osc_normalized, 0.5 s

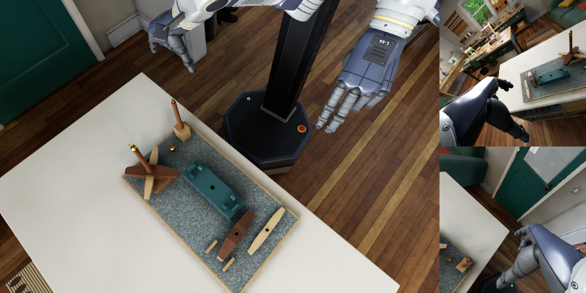R 478 -120 258, 2 2 -100, 3 -100 -2, 71, tips 15 -12 123, 15 105 124, 6 43 77, -10 40 67, -22 38 64. L 424 251 317, 5 -4 -100, -98 -17 -4, 96, tips 15 12 123, 24 -105 124, 6 -106 125, -10 -40 66, -22 -39 60. Base. Camera 781 251 733, -34 -27 -90, -58 81 -2

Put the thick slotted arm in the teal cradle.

[0.048, 0.007, -0.094, 0.136, -0.151, 0.253, 0.19, 0.002, 0.140, 0.007, 0.001, -0.158, 0.004, 0.000, 0.000, 0.000, 0.001, -0.001, -0.010, 0.000, 0.005, -0.013, 0.000, 0.000, 0.000, 0.000, 0.000, 0.000, -1.00, 0.000, 0.000, 0.000, 0.000, 0.000, 0.000, 0.000, 0.000, 0.000, 0.000, 0.000, 0.000, 0.000, 0.000, 0.000, 0.000, 0.000, 0.000]
